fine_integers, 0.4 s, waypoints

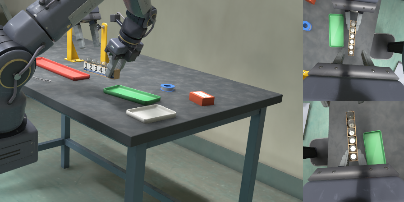R 538 -61 101, 1 47 -88, 100 -1 0, 25. L 531 43 173, 0 -37 -93, -100 1 0, 51. Camera -438 -1006 433, 75 60 -30, 64 -76 7
53768,-6148,10092,-19632,-19377,-4881,2454,53087,4289,17292,19979,-20286,3859,5118

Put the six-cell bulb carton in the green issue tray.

59172,-8990,8560,-19161,-19614,-4926,2105,51562,8134,20886,19948,-20245,3905,7035
